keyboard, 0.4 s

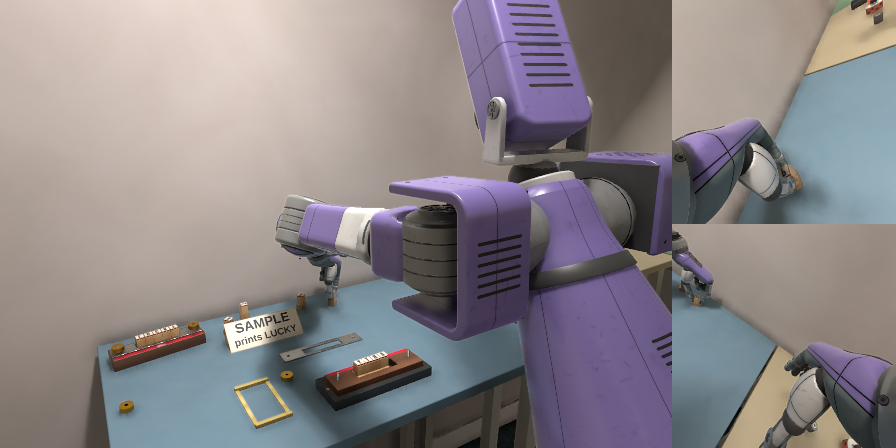R 421 377 1154, 0 100 0, -48 0 88, 96, tips 15 -12 123, 21 106 124, 4 106 125, -13 107 122. L -18 525 1176, 0 100 0, -30 0 -95, 4, tips 15 -33 124, 16 -60 125, 7 -44 69, -10 -40 61. Base. Camera 561, 0 27 96, 100 1 0

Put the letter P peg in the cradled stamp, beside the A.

L> d1 r40 s2 e1 x4 middle 0 0 -3 ring 0 -1 -3
